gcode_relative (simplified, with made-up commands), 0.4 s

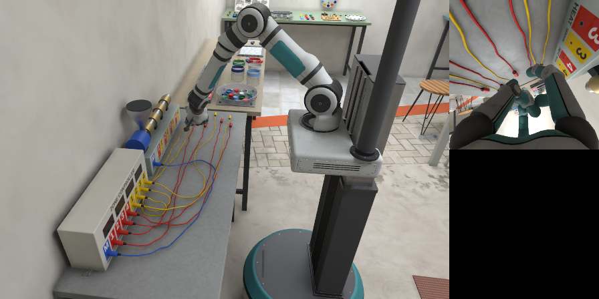R 583 -296 81, 17 -60 -78, 22 -75 62, 38, tips 0 28 100, 19 -7 147, 16 22 107, -17 21 107, -19 -6 147. Base. Camera 290 1096 872, 9 -82 -56, -99 -11 0

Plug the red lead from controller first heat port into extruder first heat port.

G91 G1 X-9.0 Y-55.3 Z-1.1 A0.9 B0.3 C-13.6 S38.5
